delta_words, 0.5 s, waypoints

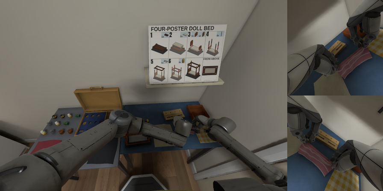R 392 696 357, -7 100 -2, -17 1 98, 0, tips 18 47 133, 26 59 135, 6 57 134, -11 46 61. L 258 696 351, 7 100 -2, -14 -1 -99, 0, tips 19 -50 132, 26 -62 136, 6 -51 131, -11 -47 60. Base. Head -4 45. Camera 785, 0 71 71, 100 0 0

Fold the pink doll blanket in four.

R up 12 away 6 tipaway 0t502518492i498490496m500492496r500500500 L up 11 away 7 ccw 1t501485493i496514495m500501499r500501500 B500500500
